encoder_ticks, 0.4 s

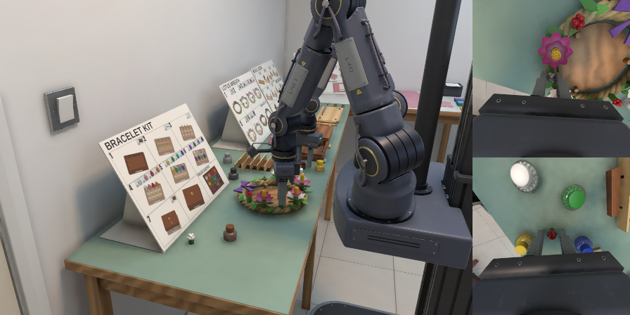R joints -1 28 -12 134 -42 21 -45, 314 -244 23, 0 0 -100, 97 -26 0, 30. L joints -46 37 -30 131 -4 24 43, 315 106 51, 0 0 -100, 31 -95 0, 18. Torso joints 505. Base. Camera 111 1046 549, 32 -88 -36, -94 -34 -1
2037,2364,1907,3567,1568,2285,1534,30,1520,2467,1709,3533,2003,2319,2533,18,505,0,0,2048

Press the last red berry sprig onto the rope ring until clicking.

2040,2361,1911,3567,1570,2288,1526,3,1517,2458,1707,3536,2002,2326,2533,0,504,0,0,2048
